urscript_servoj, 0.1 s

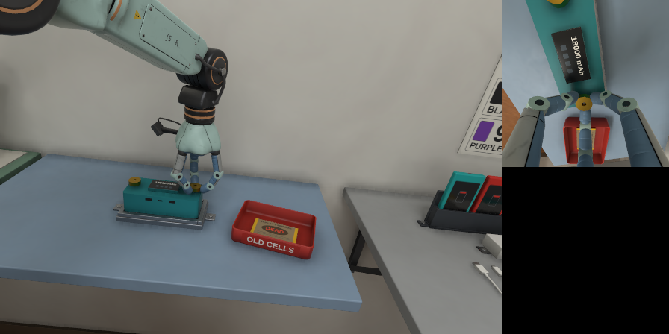R joints 27 39 66 5 66 15, 536 -279 931, 0 0 -100, 73 -69 0, 19, tips 0 -20 146, 14 8 146, -15 9 146. Torso joints 221. Camera -53 -348 1275, 90 -7 -44, -2 -99 12
servoj([0.4738, 0.6843, 1.1440, 0.0863, 1.1597, 0.2561])
rq_move(220)
set_thumb([0.000, -0.020, 0.146])
set_index([0.014, 0.008, 0.146])
set_middle([-0.015, 0.009, 0.146])
set_torso([0.221])

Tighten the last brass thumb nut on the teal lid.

servoj([0.4748, 0.6791, 1.1511, 0.0863, 1.1574, 0.7746])
rq_move(247)
set_thumb([0.000, -0.010, 0.141])
set_index([0.005, 0.001, 0.140])
set_middle([-0.006, 0.000, 0.141])
